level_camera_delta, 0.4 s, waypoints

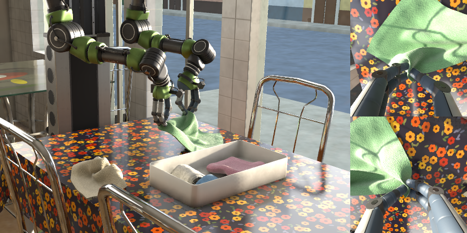R -37 496 1752, 0 100 1, -47 0 -88, 0, tips 0 -11 144, 12 3 146, -12 4 147. L 56 494 1901, 1 100 0, -82 1 -57, 0, tips 0 10 144, 12 -6 147, -12 -5 147. Base. Camera 1391, 0 26 97, 100 -2 0

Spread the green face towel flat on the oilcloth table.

R476447451499522501500t500525486i500480489m500479488 L500448437500500500500t500475486i500521488m500522488 B500500500
